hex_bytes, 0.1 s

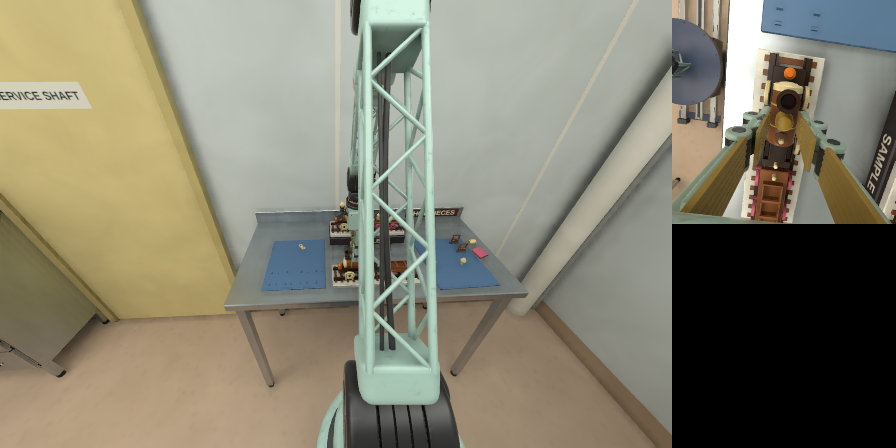R 82 646 718, 0 100 0, -6 0 100, 37. Base. Camera 1691, 0 57 82, 100 0 0

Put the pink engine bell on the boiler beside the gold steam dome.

8008037DD800800800C9E800800800
